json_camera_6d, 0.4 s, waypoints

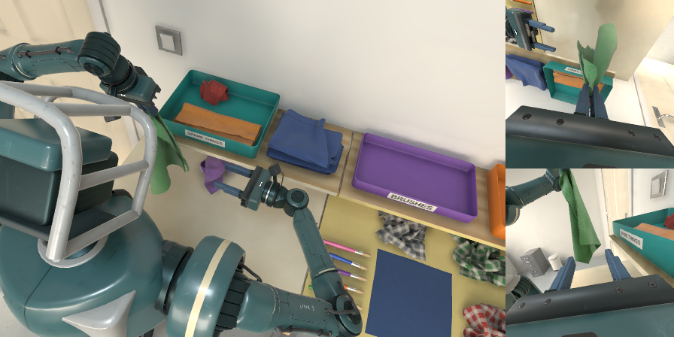R -79 20 983, -92 -34 18, 38 -73 57, 55. L -241 -137 845, 18 34 92, -93 -25 28, 5. Base. Camera 1167, 7 -60 -80
{"right": {"position": [-0.079, 0.020, 0.983], "rotation": [0.063, -0.593, -0.803, 0.379, -0.730, 0.569], "gripper": 0.055}, "left": {"position": [-0.241, -0.137, 0.845], "rotation": [-0.327, 0.905, -0.272, -0.927, -0.251, 0.279], "gripper": 0.005}, "base": [0.000, 0.000, 0.000]}

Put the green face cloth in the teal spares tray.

{"right": {"position": [-0.141, 0.029, 0.966], "rotation": [0.064, -0.594, -0.802, 0.762, -0.490, 0.423], "gripper": 0.055}, "left": {"position": [-0.241, -0.137, 0.845], "rotation": [-0.330, 0.904, -0.271, -0.926, -0.254, 0.280], "gripper": 0.000}, "base": [0.000, 0.000, 0.000]}
